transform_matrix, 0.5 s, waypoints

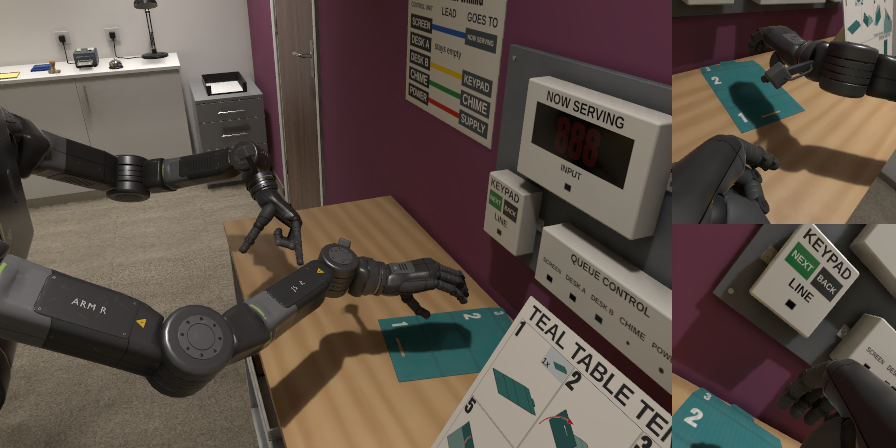R 749 -136 95, 56 -12 -82, 80 -17 57, 56, tips 15 11 124, 21 82 126, 4 83 125, -12 83 122, -27 85 109. L 487 77 139, -46 -56 -69, -84 52 14, 72, tips 15 12 123, 15 -106 124, 6 -43 74, -10 -40 67, -21 -39 60. Base. Camera 305 -856 695, 29 84 -46, 94 -34 -3
right matrix: 0.202 0.803 0.560 0.749 0.979 -0.166 -0.115 -0.136 0.001 0.572 -0.820 0.095; gripper: 0.056; thumb: 0.015 0.011 0.124; index: 0.021 0.082 0.126; middle: 0.004 0.083 0.125; ring: -0.012 0.083 0.122; little: -0.027 0.085 0.109
left matrix: -0.278 -0.842 -0.462 0.487 -0.647 0.520 -0.557 0.077 0.710 0.144 -0.690 0.139; gripper: 0.072; thumb: 0.015 0.012 0.123; index: 0.015 -0.106 0.124; middle: 0.006 -0.043 0.074; ring: -0.010 -0.040 0.067; little: -0.021 -0.039 0.060
base: 0.000 0.000 0.000

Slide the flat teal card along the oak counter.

right matrix: 0.202 0.802 0.562 0.748 0.979 -0.167 -0.114 -0.138 0.002 0.573 -0.819 0.034; middle: 0.004 0.082 0.125
left matrix: -0.278 -0.842 -0.462 0.487 -0.648 0.520 -0.557 0.077 0.709 0.145 -0.690 0.140; index: 0.016 -0.106 0.124; middle: 0.006 -0.044 0.075; ring: -0.010 -0.040 0.066; little: -0.020 -0.038 0.060
